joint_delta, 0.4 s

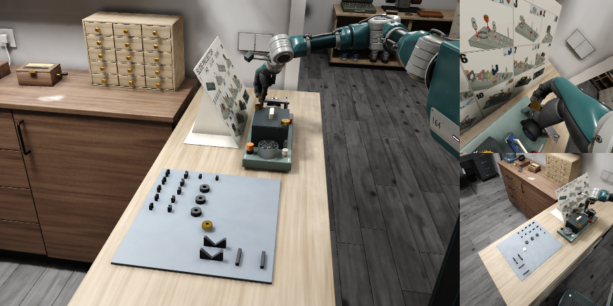R joints 104 99 -114 96 49 -75 89, 380 -641 124, 3 1 -100, 14 -99 0, 16, tips 14 34 124, 24 62 125, 6 67 125, -10 42 56, -22 41 51. Torso joints 773. Base. Camera 673 780 695, -11 -87 -49, -99 12 2

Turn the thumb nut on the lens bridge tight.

R476407500425569336759484t505524490i497485495m499484493r499502499l500500500 B500500500
